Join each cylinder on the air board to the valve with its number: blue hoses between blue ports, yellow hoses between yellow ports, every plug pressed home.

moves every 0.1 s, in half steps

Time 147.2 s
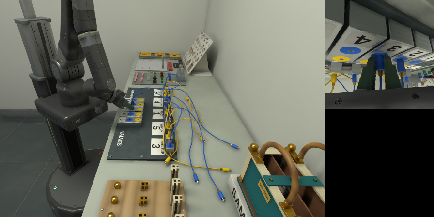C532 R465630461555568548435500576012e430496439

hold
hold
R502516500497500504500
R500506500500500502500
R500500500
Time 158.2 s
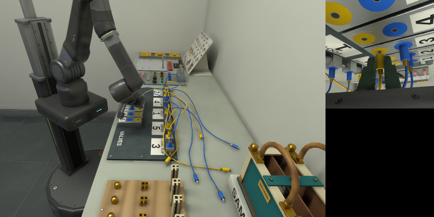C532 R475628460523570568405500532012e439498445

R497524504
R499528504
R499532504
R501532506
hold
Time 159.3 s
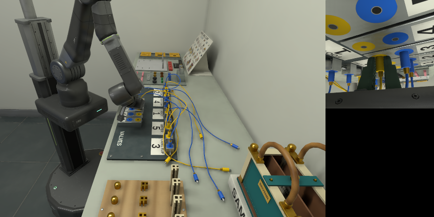C532 R474630460524569568405501532012e441501443

hold
hold
R498494500500500500510
R498494500500500500509
hold
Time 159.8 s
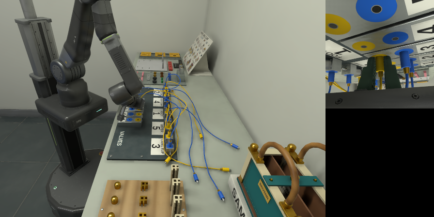C532 R474630461524570568405500532012e441500444

hold
R498498500
hold
R497494495
R493478484
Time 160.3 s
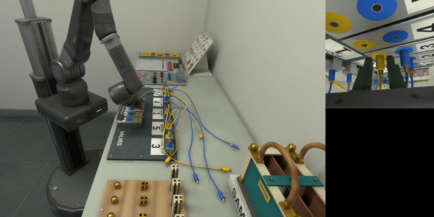C532 R474629460524569568405501532021e440500444

R486456467
R478430447
R478410436498500498500
R482400435493502493500
R505402444480496488500
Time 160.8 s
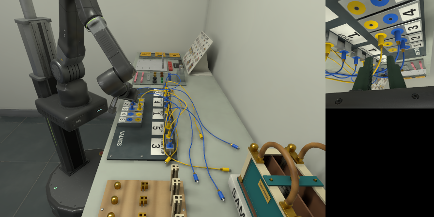C532 R470610446526570566406504533021e422490447

R543412460465486483500
R580434469452476486500
R604462470444468493500
R619482467440468496500
R623492465436470495500
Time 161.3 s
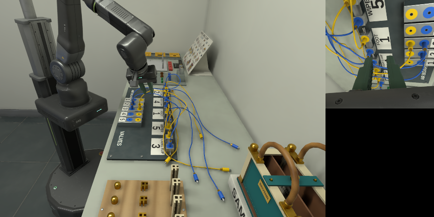C532 R491594435522591535402522504021e419486460

R625496466436474493500
R627498466436476491500
R629498467439478488500
R629498467442478486500
R629498465446478485500
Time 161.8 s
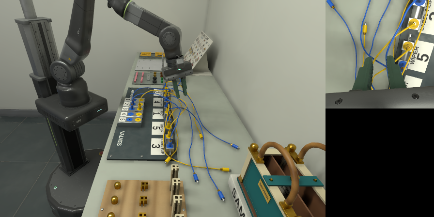C532 R526593426527595485407521469021e436492466

R629500465449476482500
R627506464451476480500
R627514466455476481500
R618534469460474484500
R604560472465472491500
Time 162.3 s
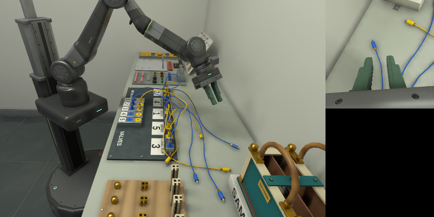C532 R561596417547577456420515442021e457507466

R576588478472472496500
R546612485479474504500
R525618489486480507500
R519610487493486507500
R515586485497492505500
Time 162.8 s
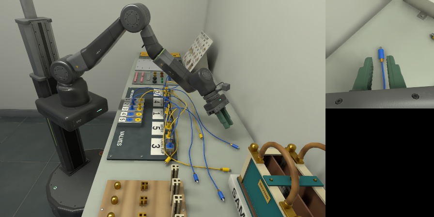C532 R575623413554570453434501425021e474527460

R511554486
R506526491
hold
hold
hold
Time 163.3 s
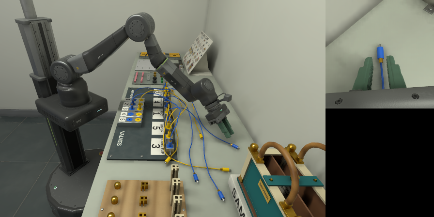C532 R577630411553571454435500424021e478533458

hold
hold
R496498499
R494498499
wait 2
R498498500
R500500498
R508512491
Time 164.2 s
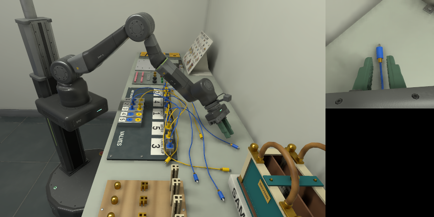C532 R577631410553571454435500424021e478533458

R518522483
R523528478500502500500
R522528480
R515526487
R506522491
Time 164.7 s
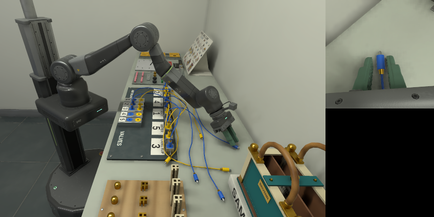C532 R583638406553571453434500425021e482542456

R499516496
R498508498
R498504500
hold
R498500500500500500479
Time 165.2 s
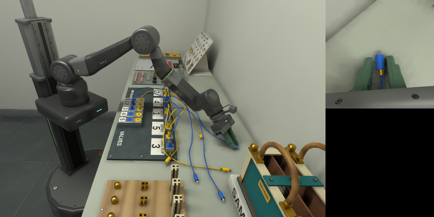C532 R583641405553571453434500425021e483545455

hold
hold
hold
R496500499
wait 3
R496482499
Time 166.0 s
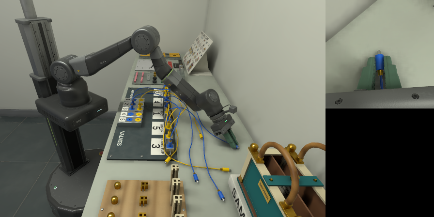C532 R583641405553571453434500425012e483544455

R496460499500500498500
R493424503501500496500
R489394502501502494500
R483378503504506491500
R479376504509510487500
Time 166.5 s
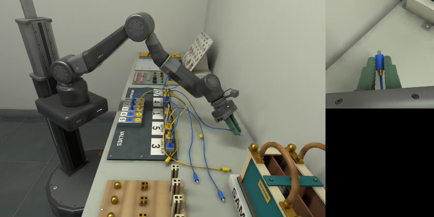C532 R582619406555569453433504426012e476530458

R464382507515514489500
R442394513522516494500
R416418522529518500500
R394444528532520504500
R380468531535520507500
